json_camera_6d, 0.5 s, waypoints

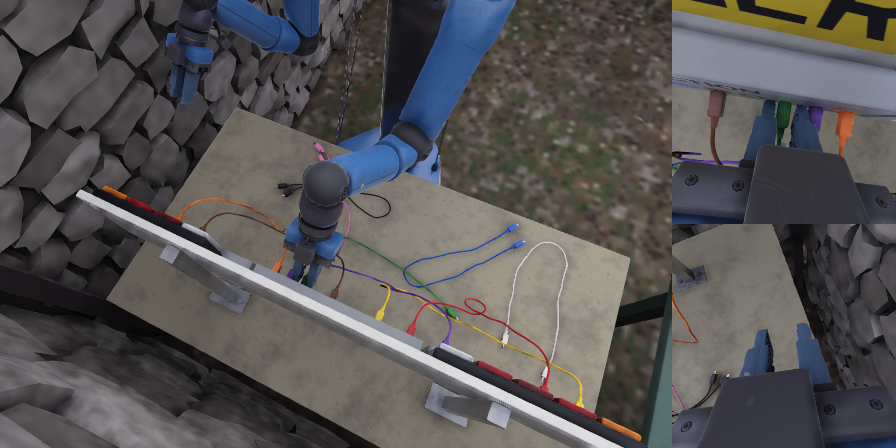R -359 -301 946, -35 79 50, -81 -53 26, 26. L -60 107 795, -20 77 60, -90 -39 20, 19. Base. Camera 1042, -5 -37 -93
{"right": {"position": [-0.359, -0.301, 0.946], "rotation": [-0.467, 0.318, -0.825, -0.811, -0.527, 0.256], "gripper": 0.026}, "left": {"position": [-0.060, 0.107, 0.795], "rotation": [-0.391, 0.500, -0.772, -0.899, -0.388, 0.204], "gripper": 0.019}, "base": [0.000, 0.000, 0.000]}

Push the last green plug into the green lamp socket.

{"right": {"position": [-0.359, -0.300, 0.946], "rotation": [-0.468, 0.319, -0.824, -0.810, -0.528, 0.256], "gripper": 0.026}, "left": {"position": [-0.058, 0.098, 0.789], "rotation": [-0.392, 0.500, -0.772, -0.899, -0.388, 0.204], "gripper": 0.019}, "base": [0.000, 0.000, 0.000]}
